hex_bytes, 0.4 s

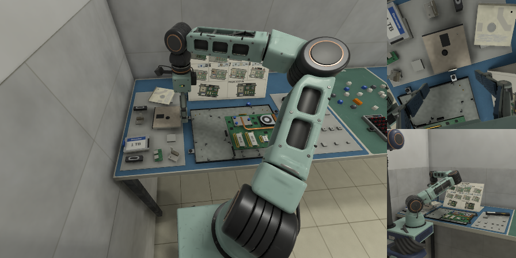R -40 478 482, 1 100 -1, -6 1 100, 126. Base. Head -6 52. Camera 1398, 0 79 62, 100 0 0

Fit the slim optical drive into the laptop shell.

B6C8598687F27EC8040C2800800800800800
